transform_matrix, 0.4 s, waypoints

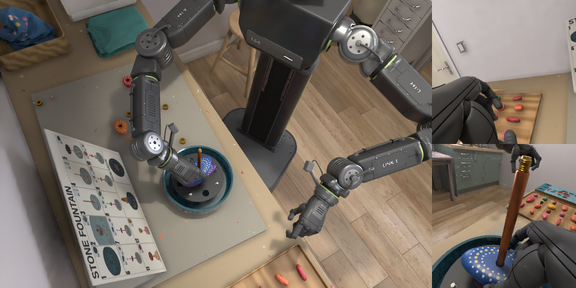R 526 6 127, -49 9 -87, 17 98 0, 35, tips 13 8 105, 13 73 105, 6 38 52, -8 35 47, -18 35 43. L 549 304 193, 39 -34 -86, -91 -25 -32, 20, tips 14 -17 91, 14 -62 91, 5 -36 62, -8 -34 55, -18 -33 50. Base. Camera 884 227 1068, -43 -21 -88, -55 83 7
right matrix: -0.852 0.174 -0.493 0.526 0.149 0.985 0.090 0.006 0.502 0.003 -0.865 0.127; gripper: 0.035; thumb: 0.013 0.008 0.105; index: 0.013 0.073 0.105; middle: 0.006 0.038 0.052; ring: -0.008 0.035 0.047; little: -0.018 0.035 0.043
left matrix: 0.104 -0.914 0.392 0.549 -0.909 -0.248 -0.336 0.304 0.405 -0.322 -0.856 0.193; gripper: 0.020; thumb: 0.014 -0.017 0.091; index: 0.014 -0.062 0.091; middle: 0.005 -0.036 0.062; ring: -0.008 -0.034 0.055; little: -0.018 -0.033 0.050
base: 0.000 0.000 0.000

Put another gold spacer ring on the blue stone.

right matrix: -0.851 0.183 -0.493 0.527 0.158 0.983 0.093 0.006 0.501 0.001 -0.865 0.127; gripper: 0.047; thumb: 0.013 -0.002 0.105; index: 0.013 0.080 0.105; middle: 0.006 0.037 0.057; ring: -0.008 0.034 0.050; little: -0.018 0.033 0.047
left matrix: 0.104 -0.914 0.392 0.550 -0.909 -0.248 -0.335 0.304 0.404 -0.322 -0.857 0.192; gripper: 0.021; thumb: 0.013 -0.017 0.091; index: 0.014 -0.061 0.091; middle: 0.005 -0.036 0.061
